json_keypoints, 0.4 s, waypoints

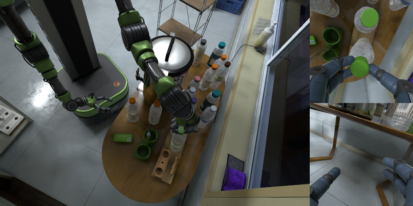R 329 -27 363, 69 70 -20, 72 -60 35, 76, tips 0 -47 146, 12 46 147, -12 46 147. L 796 98 706, 6 -1 -100, 79 61 4, 21, tips 0 18 143, 12 -20 146, -12 -19 146. Base. Camera 883 -208 1435, -32 36 -88, 63 77 9
{"right": {"points": [246.5, -111.0, 387.0, 294.5, 2.0, 346.3, 363.3, -56.0, 380.5], "thumb": [0.0, -47.1, 145.7], "index": [11.5, 46.3, 146.9], "middle": [-11.5, 46.3, 146.9]}, "left": {"points": [789.2, 99.3, 825.4, 812.3, 109.9, 706.4, 780.0, 85.2, 704.8], "thumb": [0.0, 18.4, 143.3], "index": [11.5, -20.1, 146.1], "middle": [-11.5, -18.9, 145.8]}, "base": [0.0, 0.0, 0.000]}

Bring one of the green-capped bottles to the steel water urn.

{"right": {"points": [246.4, -111.0, 386.9, 294.4, 2.0, 346.3, 363.3, -56.0, 380.4], "thumb": [0.0, -47.4, 145.7], "index": [11.5, 46.6, 146.9], "middle": [-11.5, 46.6, 146.9]}, "left": {"points": [659.9, 17.0, 899.3, 724.4, 3.6, 798.1, 704.0, -11.1, 790.5], "thumb": [0.0, -4.7, 133.2], "index": [11.5, 1.0, 137.6], "middle": [-11.5, 1.9, 137.8]}, "base": [0.0, -0.1, 0.000]}
